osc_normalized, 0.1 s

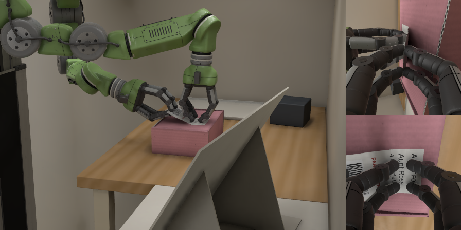R 562 -23 87, -5 1 -100, 100 2 -5, 9, tips 18 -13 145, 18 12 145, -18 12 145, -18 -13 146. L 483 -24 103, 95 0 -30, -30 0 -95, 0, tips 18 7 146, 18 -4 146, -18 -6 146, -18 6 146. Base. Camera 867 -1421 464, -25 93 -25, 97 26 0

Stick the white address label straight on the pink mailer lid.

[0.000, 0.000, 0.000, 0.000, 0.000, 0.000, 0.69, 0.000, 0.000, 0.000, 0.000, 0.008, 0.007, 0.000, 0.000, 0.000, 0.000, 0.000, 0.000, 0.003, -0.002, 0.003, 0.001, 0.020, 0.000, 1.00, 0.000, 0.032, 0.016, 0.000, -0.050, 0.028, 0.000, -0.044, 0.025, 0.000, 0.039, 0.023, 0.000, 0.000, 0.000]
